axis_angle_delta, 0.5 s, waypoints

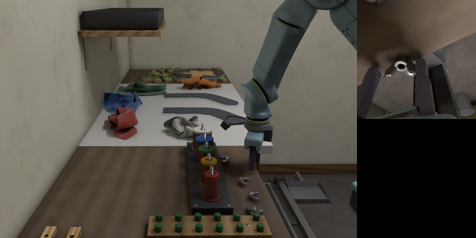R 410 -213 22, 0 0 -100, -33 -94 0, 48. Base. Camera 635 700 444, -1 -95 -32, -100 1 0

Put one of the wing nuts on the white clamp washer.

position: 0.0 0.0 0.0; gripper: 3.0
base: 0.0 0.0 0.0
